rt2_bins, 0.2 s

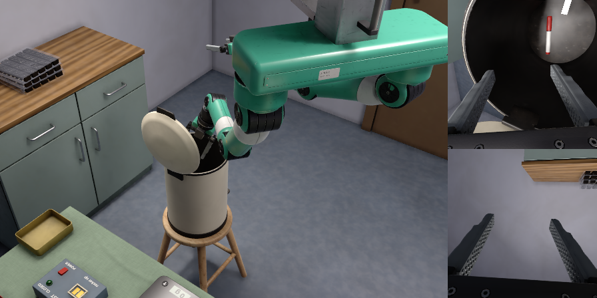R 692 72 1100, 90 29 -32, -30 95 1, 80. L 469 245 805, 21 30 -93, -59 -72 -36, 80. Base. Camera -887 601 1945, 73 -26 -63, -32 -95 2

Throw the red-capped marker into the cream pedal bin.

0 128 128 128 128 128 128 0 132 127 163 132 130 127 0 128 128 128
